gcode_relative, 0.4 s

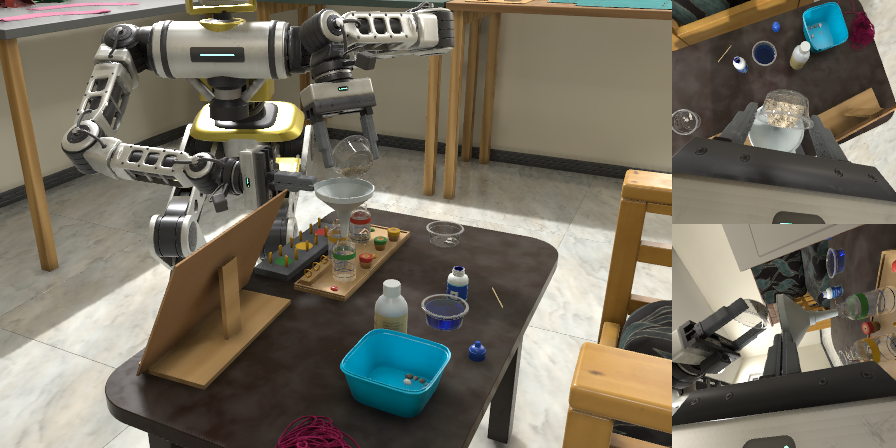R 485 234 179, 31 95 3, -1 4 -100, 0. L 529 309 243, 38 24 -89, 53 -85 0, 72. Base. Camera 1608 360 586, -92 -7 -39, -7 100 -1

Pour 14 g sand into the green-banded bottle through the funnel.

T1 G91 G1 X0.2 Y0.3 Z-27.1 A0.0 B0.0 C0.0 S0.3
T2 G91 G1 X-4.2 Y-2.2 Z-34.4 A4.7 B-7.6 C-0.3 S67.4
